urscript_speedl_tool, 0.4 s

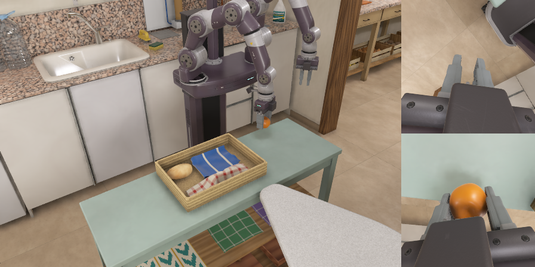R 238 770 1246, 0 100 0, -64 0 -77, 51. L 461 682 1458, -1 100 1, -95 -1 31, 22. Base. Camera 844, -3 55 84, 100 5 0

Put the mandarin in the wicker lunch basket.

speedl(in_tool([-0.033, 0.233, -0.090, 0.01, 0.00, 0.21]), a=5) # right
rq_move(123) # right
speedl(in_tool([0.000, 0.001, 0.000, 0.00, 0.00, 0.00]), a=5) # left
rq_move(194) # left
set_base([0.000, 0.000, 0.000])
